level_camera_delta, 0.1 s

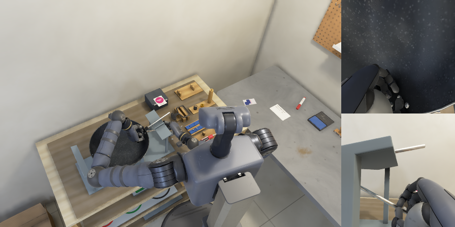R -29 1386 977, -80 53 26, -16 -62 77, 0, tips 18 42 105, 19 56 107, 7 45 63, -11 43 56, -22 42 51. L -126 1311 895, 71 52 48, 12 -75 65, 4, tips 18 -33 107, 18 -60 108, 6 -43 74, -10 -40 66, -21 -39 59. Base. Camera 1478, 1 78 62, 100 -2 0

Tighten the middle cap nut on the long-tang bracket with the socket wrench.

R499499500500500500500t504523484i509470469r501499499l500500500 L501500500500500500501t500500500i500500501m500500499r500500500l500500500 B500500500
